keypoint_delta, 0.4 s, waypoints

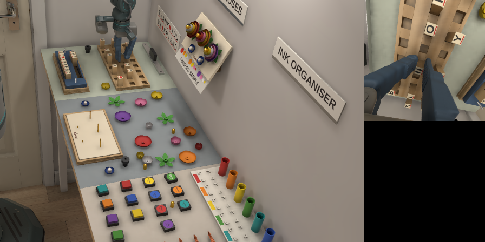R -121 993 1631, 0 100 0, -93 0 -36, 17. Base. Camera 1886, 8 62 78, 99 -13 0

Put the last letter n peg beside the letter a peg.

R500497500485501494517501506 B500500500
